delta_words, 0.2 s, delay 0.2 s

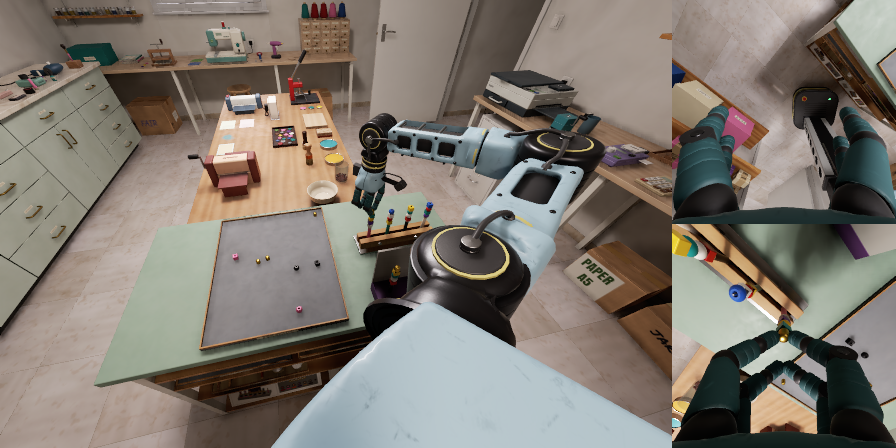R 89 461 515, -2 100 2, -57 0 -82, 7, tips 19 -12 130, 19 11 130, -19 5 128, -19 -7 129. L -471 260 -136, 0 100 0, 58 0 81, 112, tips 19 66 131, 19 -66 131, -19 -66 131, -19 66 131. Base. Head -54 46. Camera 618, 0 72 70, 100 0 0

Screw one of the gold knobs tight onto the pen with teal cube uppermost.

R right 15 away 8 cw 57 close 7t500507497i500487494m500493496r500508496 L right 0
